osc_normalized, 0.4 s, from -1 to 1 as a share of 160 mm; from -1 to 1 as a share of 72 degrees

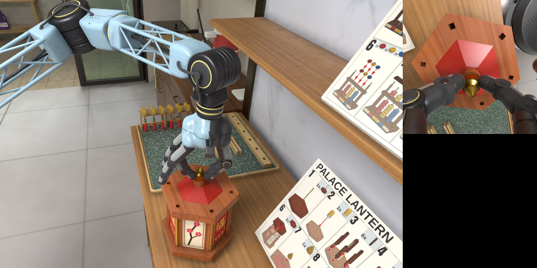R 578 -420 1030, -5 4 -100, -70 71 6, 17, tips 0 -19 174, 30 95 176, 0 21 177, -30 94 176. Base. Camera 174 -806 1533, 59 57 -57, 71 -70 3

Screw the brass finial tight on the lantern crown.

[0.001, -0.001, 0.015, 0.000, 0.000, 0.000, 0.74, 0.000, -0.069, 0.019, 0.000, 0.000, 0.000, 0.000, 0.138, 0.048, 0.000, 0.000, 0.000, 0.000, 0.000, 0.000]
